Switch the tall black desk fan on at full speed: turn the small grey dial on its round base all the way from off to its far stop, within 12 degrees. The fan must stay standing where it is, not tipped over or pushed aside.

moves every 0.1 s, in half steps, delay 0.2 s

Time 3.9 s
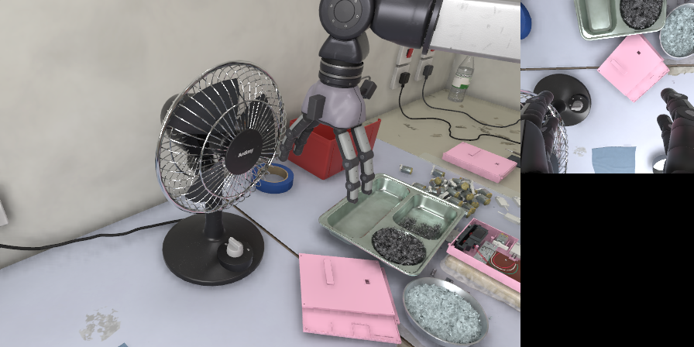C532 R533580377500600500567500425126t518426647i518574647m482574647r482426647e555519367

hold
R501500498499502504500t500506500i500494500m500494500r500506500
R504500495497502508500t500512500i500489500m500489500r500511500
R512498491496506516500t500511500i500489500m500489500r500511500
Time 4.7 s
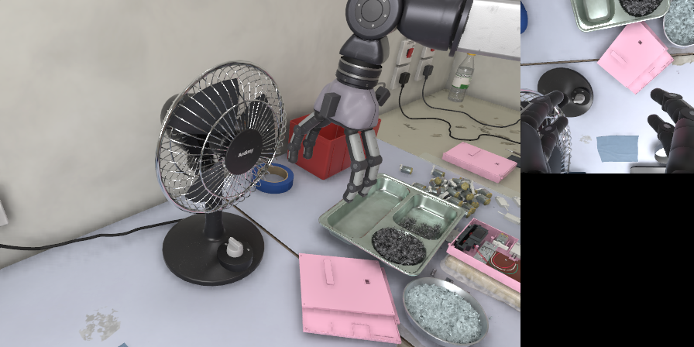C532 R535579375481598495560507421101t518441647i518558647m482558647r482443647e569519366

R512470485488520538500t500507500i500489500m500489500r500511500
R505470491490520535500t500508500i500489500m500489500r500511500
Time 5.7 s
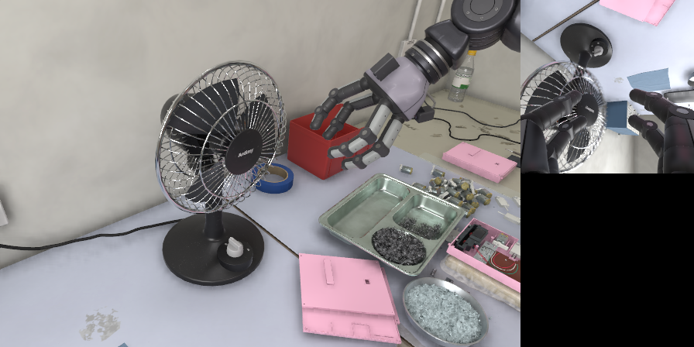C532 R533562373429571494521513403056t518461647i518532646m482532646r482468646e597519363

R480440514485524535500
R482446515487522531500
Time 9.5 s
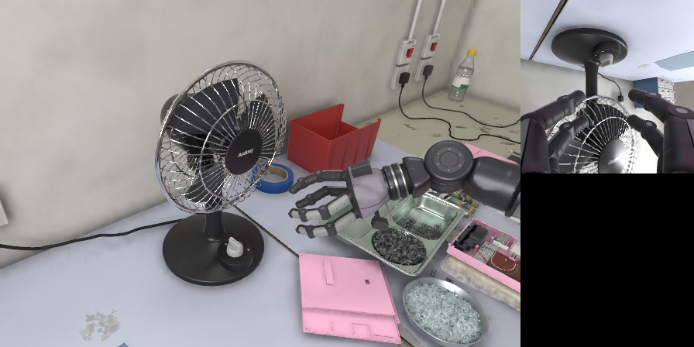C532 R526604378410543505494500400052t518466647i518534647m482534647r482467647e602579361

R500550500e501544498
R500546500e503544499
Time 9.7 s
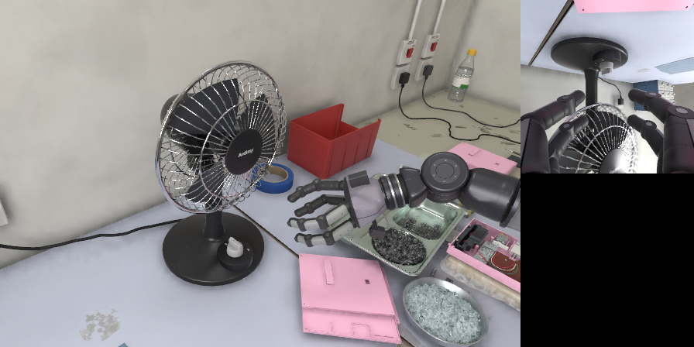C532 R526609378410543505494500400052t518466647i518534647m482534647r482467647e602584361

R502542501e503544499
R502532501e503538499
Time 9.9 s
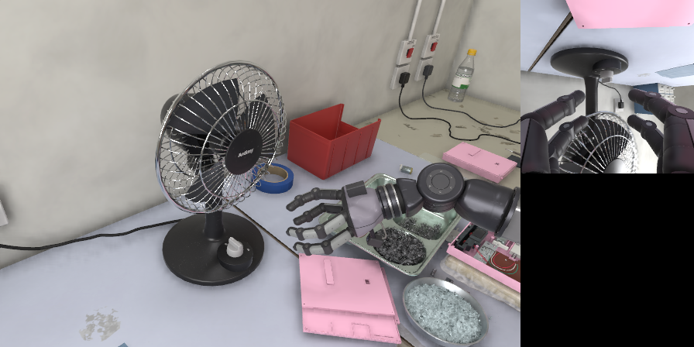C532 R526614378410543505494500400052t518466647i518534647m482534647r482467647e602589361

R500522500e501526498
R498512499e501514498
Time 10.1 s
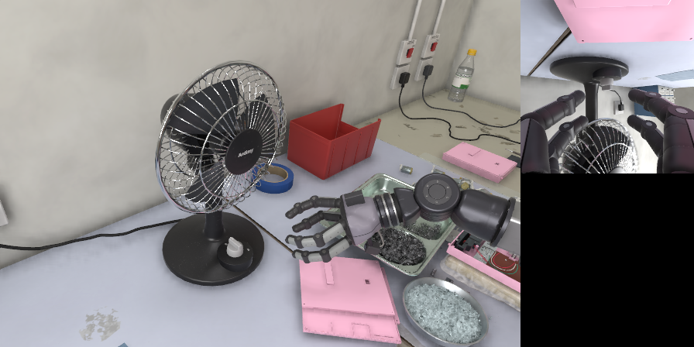C532 R526618378409542505494500400052t518466647i518534647m482534647r482467647e603593361

R500506500
hold
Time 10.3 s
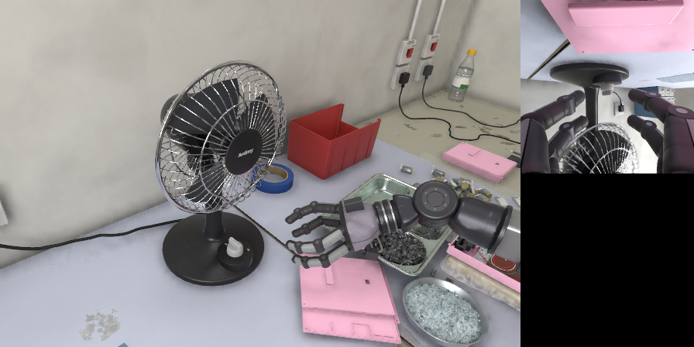C532 R526620378409541505494500400052t518466647i518534647m482534647r482467647e603595361

hold
hold
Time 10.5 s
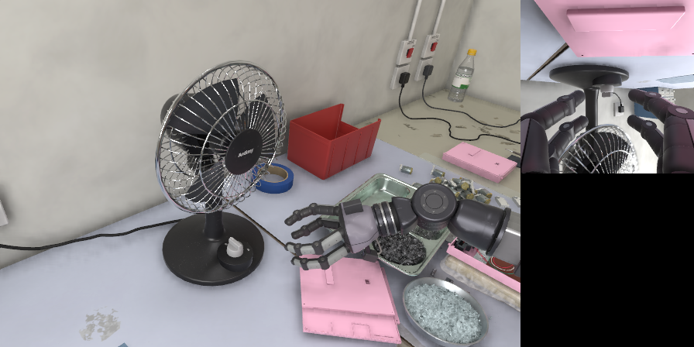C532 R526620378409541505494500400052t518466647i518534647m482534647r482467647e603595361

R495500502500498500500t500503500i500496500m500496500r500504500
R487502508500494500500t500505500i500495500m500495500
R474504514500486500500t500503499i500495499m500495499r500505499
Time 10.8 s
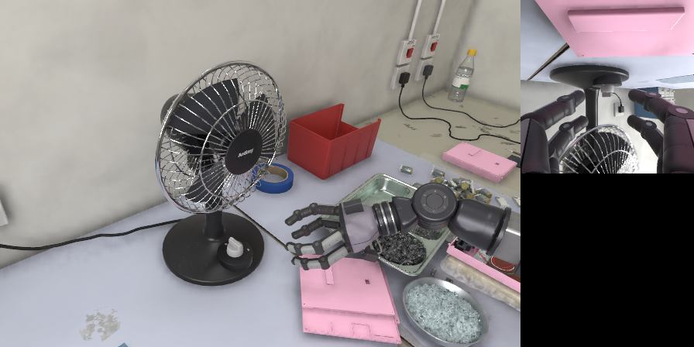C532 R526620378409541505495500400051t518466647i518533647m482533647r482467647e602595361

R464504519499480497500t500512497i500483495m500483495r500517495
R454504522499478497500t500503499i500495499m500495499r500505499
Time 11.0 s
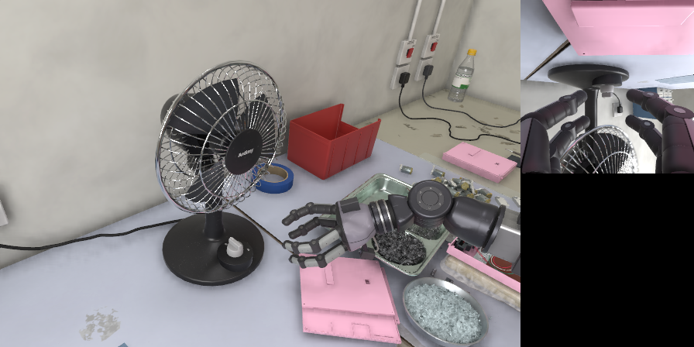C532 R523620380409541501499500400044t518470646i518530647m482530647r482470647e600595365

R447504517501476498500t500509498i500488497m500488497r500512497
R443508509501476498500t500495502i500508503m500508503r500492503
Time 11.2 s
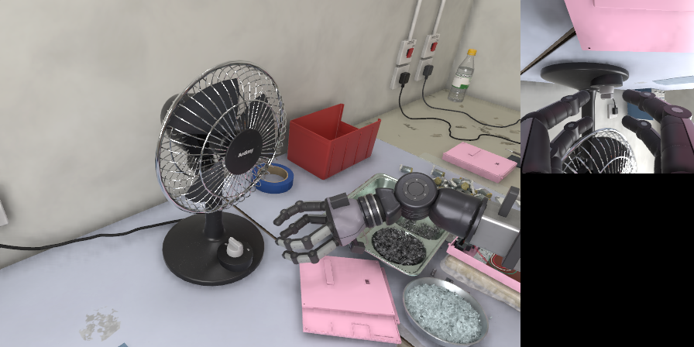C532 R518621382410543493507500400029t518476645i518521644m482521644r482479644e594595371

R445508506501480496500i500508502m500508502r500492502
R447504500501482496500
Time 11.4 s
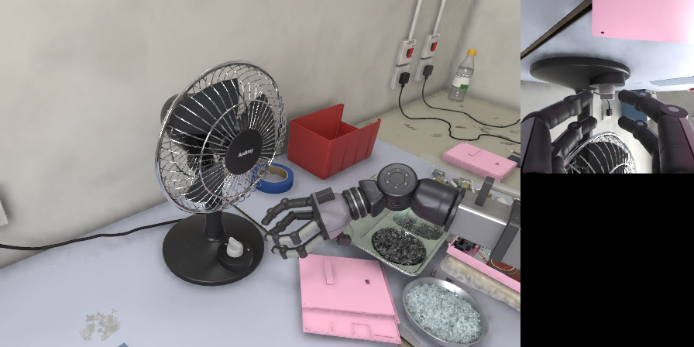C532 R513622382411543486516500401027t518477645i518520644m482520644r482480644e588595377

R451504495501486498500
R458504493499490497500
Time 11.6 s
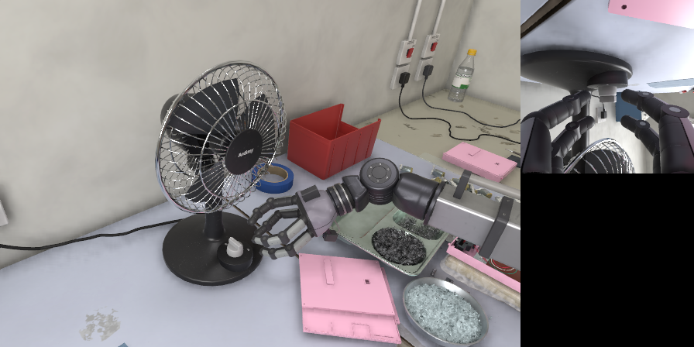C532 R507622382413544480523500403040t518472647i518527646m482527646r482473646e581595380

R464504494501494498500
R472502494501496498500
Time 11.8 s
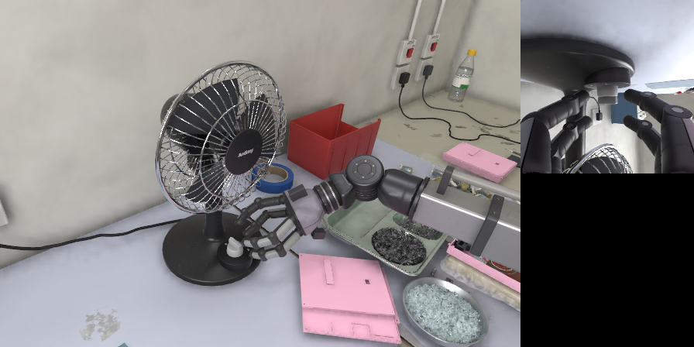C532 R502623381414545476526500404042t518471647i518529646m482529646r482471646e576595382

R479502494
R487502495
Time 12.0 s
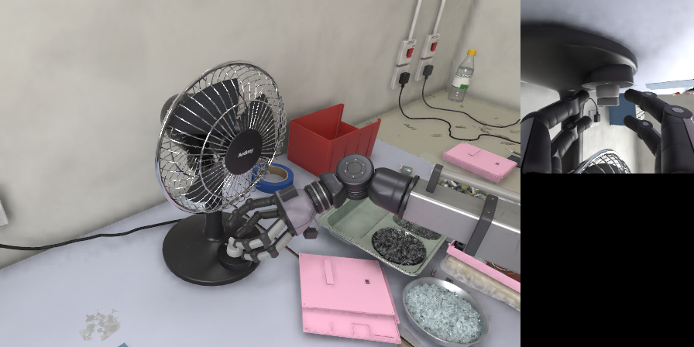C532 R499623381415546475528500404042t518471647i518529646m482529646r482471646e572595382

R491500497
R496500499
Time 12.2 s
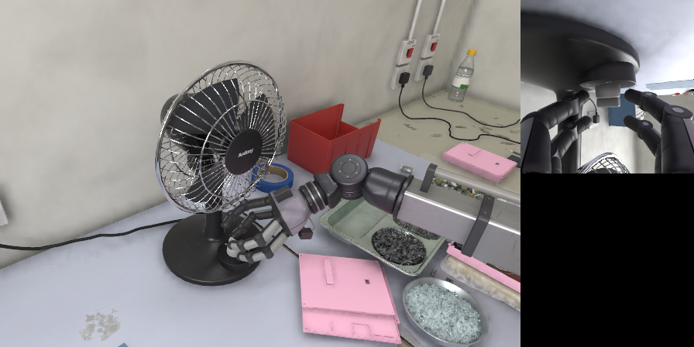C532 R497623380415546475528500404042t518471647i518529646m482529646r482471646e571595382

hold
hold
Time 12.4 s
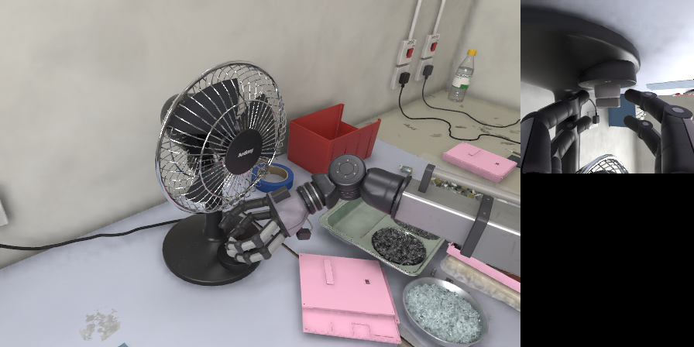C532 R497623380415546475528500404042t518471647i518529646m482529646r482471646e570595382

R500502500501502498500t500506500i500495500m500495500r500505500
Rt500511500i500489500m500489500r500511500
R501502498t500512500i500488500m500488500r500512500
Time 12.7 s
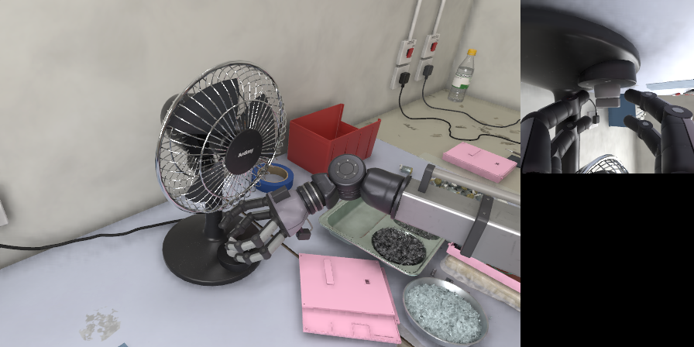C532 R497624380415546476528500404040t518472647i518528646m482528646r482472646e570595381

Rt500502500i500498500m500498500r500502500
Rt500505498i500493498m500494498r500506498
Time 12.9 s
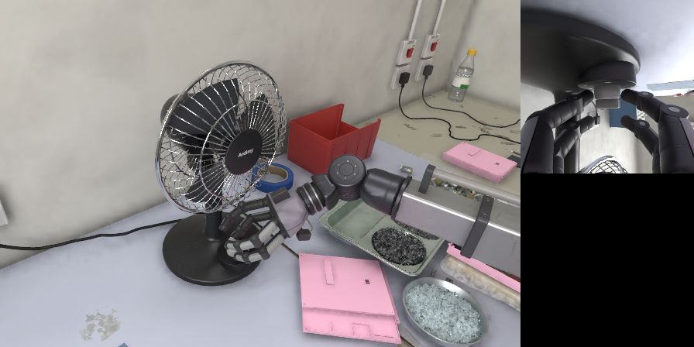C532 R497624380415547476527500404027t518479647i518522647m482520647r482480647e570595381

Rt500511495i500486494m500489495r500511495
Rt500514494i500481492m500483493r500517493
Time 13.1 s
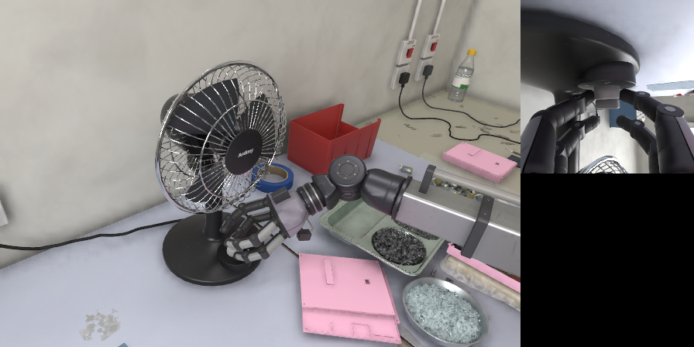C532 R497624380415547476527500404027t518479647i518522647m482519646r482481646e570595381

Ri500482493m500488495r500512495
R503500499500504500500t500515495i500480493m500492497r500508497
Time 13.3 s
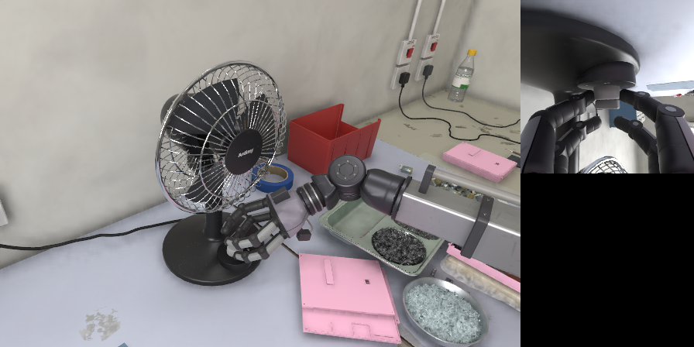C532 R497624380415547476527500404025t518480646i518521646m482510642r482490642e570595381

R503500499500510500500
R501500498501518498500
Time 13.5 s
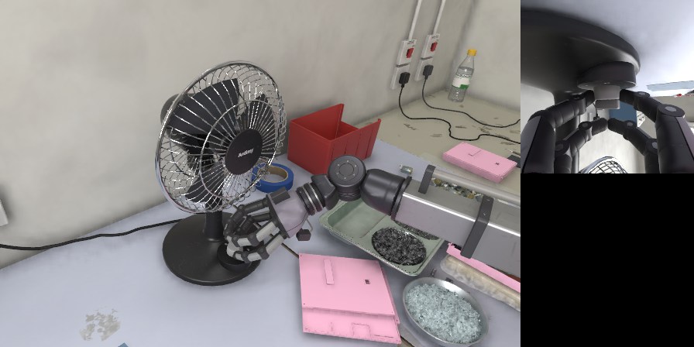C532 R497624380415547477526500404025t518480646i518520646m482506641r482494641e570595380

R501500498501526498500
R501500496500532500500
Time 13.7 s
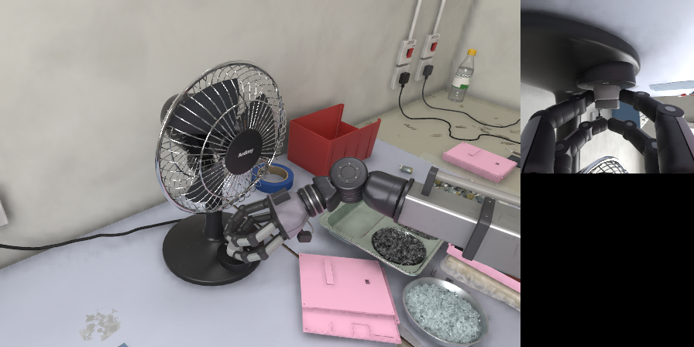C532 R497624380414547482521500402024t518480647i518520646m482506641r482494641e571595378

R501502496500536500500
R501502498500540500500
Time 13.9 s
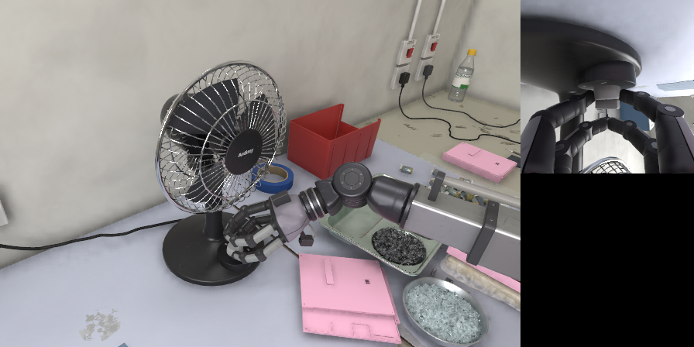C532 R497624380412547492509500400024t518480647i518520646m482506641r482494641e572595372

R501500498500538500500
R501500498499540502500
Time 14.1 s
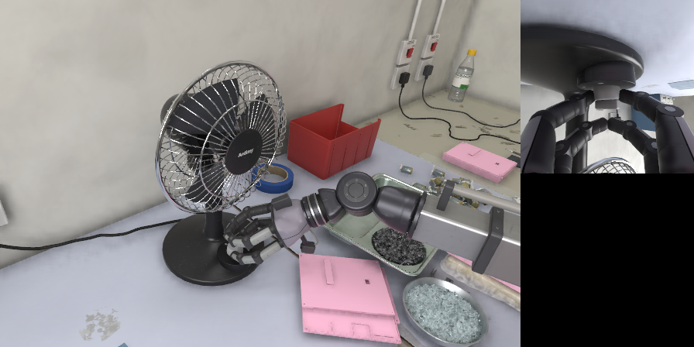C532 R497624380412548504495500400024t518480647i518520646m482506641r482494641e573595366

R501502498500538500500
R501502496500538500500
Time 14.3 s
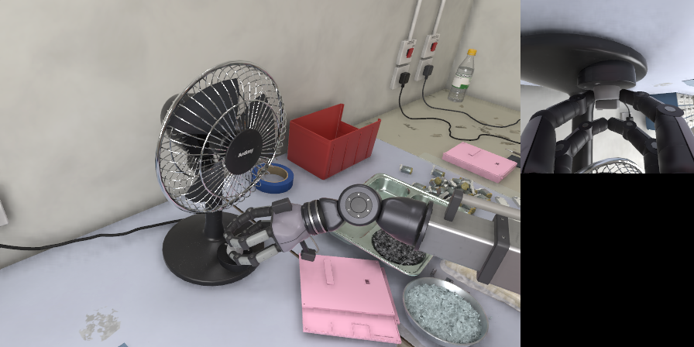C532 R497624380414547517481500402024t518480647i518520646m482506641r482494641e573595359

R499502496500538500500
R499502496500540500500
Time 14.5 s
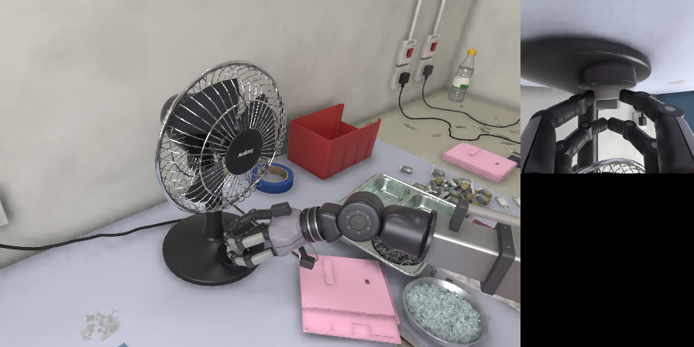C532 R497624380417548528468500405024t518480647i518520646m482506641r482494641e571595353

R499502497500540500500
R499502497500538500500
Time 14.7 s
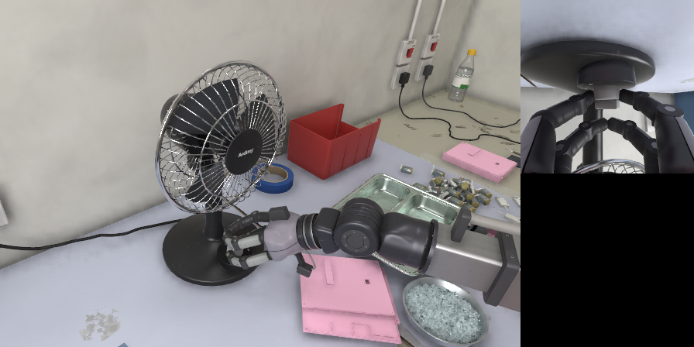C532 R497624380422548540455500411024t518480647i518520646m482506641r482494641e569595347

R499502497500538500500
R499502497500540500500
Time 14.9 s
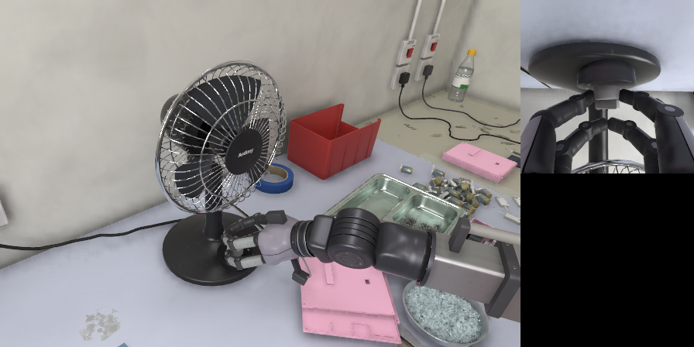C532 R497624381428547550443500418024t518480647i518520646m482506641r482494641e565595342

R499500497500540500500
R499500497500540500500
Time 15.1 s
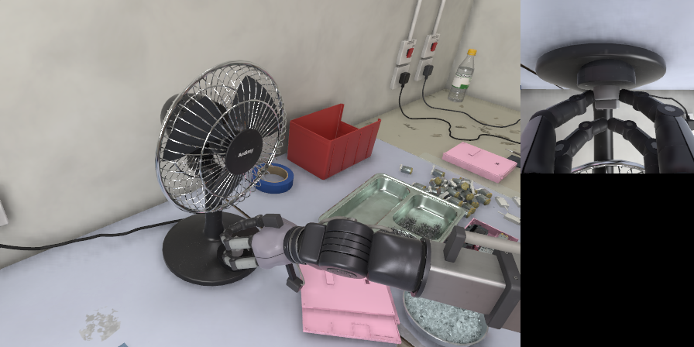C532 R497624381436547560432500427024t518480647i518520646m482506641r482494641e561595337

R499500497500540500500
R499500497500540500500
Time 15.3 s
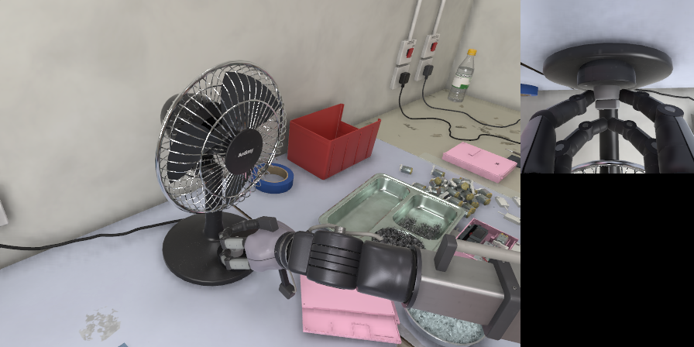C532 R497624381445547569422500437024t518480647i518520646m482506641r482494641e556595333

R499502497500540500500
R498502499500540500500
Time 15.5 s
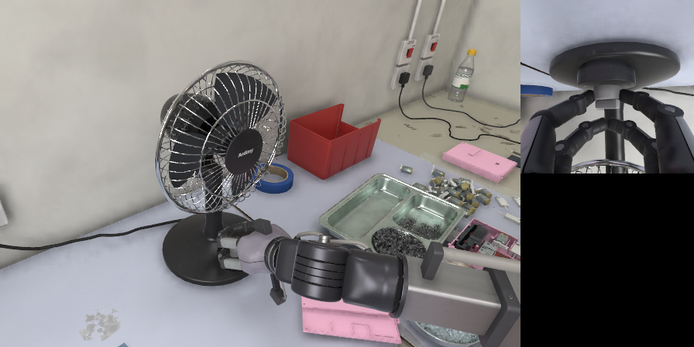C532 R497624381455547576414500449024t518480647i518520646m482506641r482494641e550595329

R498502499500538500500
R498502499500538500500
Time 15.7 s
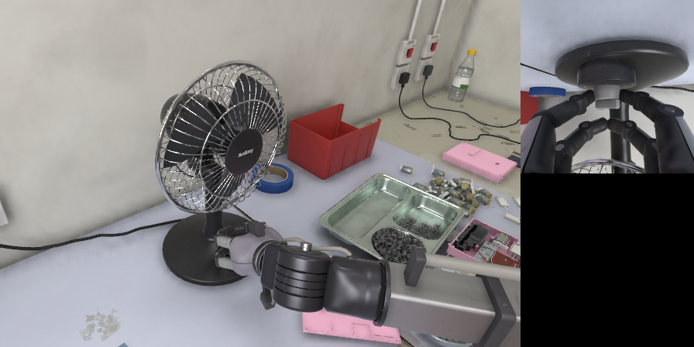C532 R497624381467547582407500462024t518480647i518520646m482506641r482494641e543595327

R498502499500538500500
R498502499500540500500
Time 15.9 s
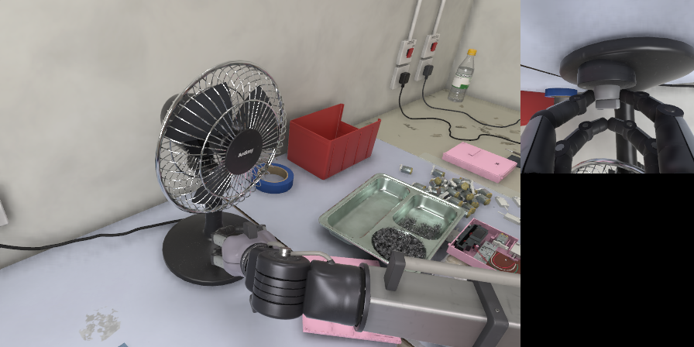C532 R498624381478547585403500475024t518480647i518520646m482506641r482494641e536595325

R498500499500540500500
R498500499501538498500
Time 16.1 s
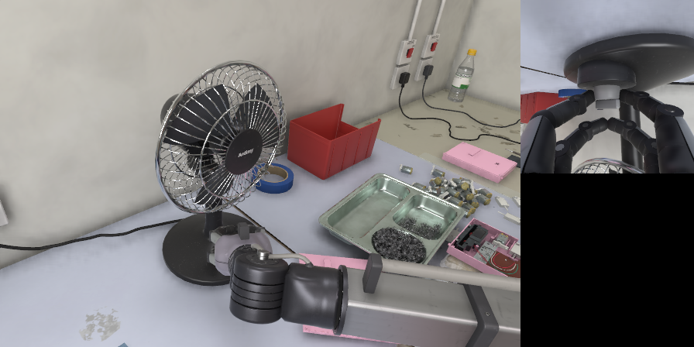C532 R498624381490547588401500489024t518480647i518520646m482506641r482494641e529595324

R498500499501538498500
R498500499500536500500
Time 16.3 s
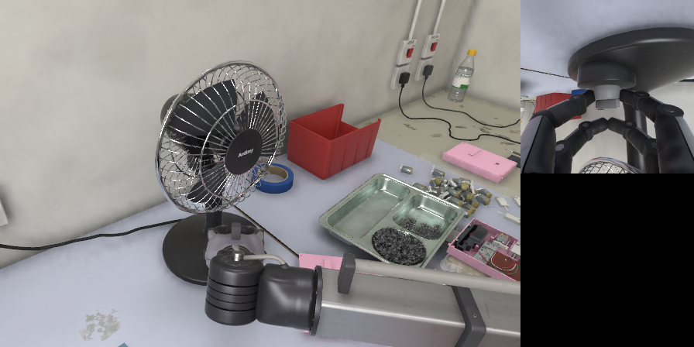C532 R498624381503547588400500503024t518480647i518520646m482506641r482494641e521595324

R498500499500532500500
R498502499500528500500
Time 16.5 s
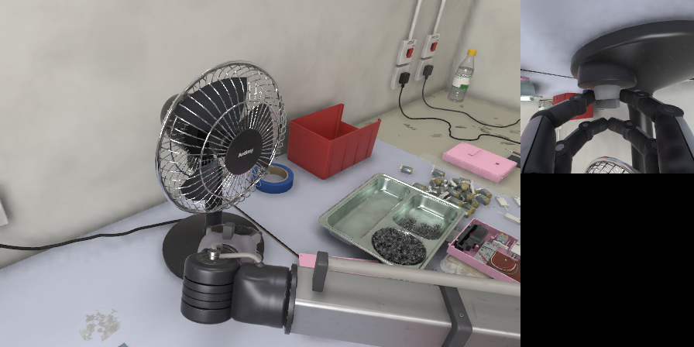C532 R498624381515547587401500517024t518480647i518520646m482506641r482494641e514595324

R498502499500522500500
R500500500500514500500
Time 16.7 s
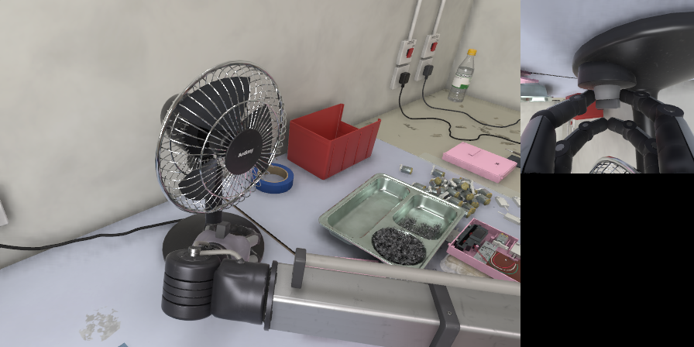C532 R498624381524547585404500527024t518480647i518520647m482506641r482494641e508595326

R500500500500508500500
hold
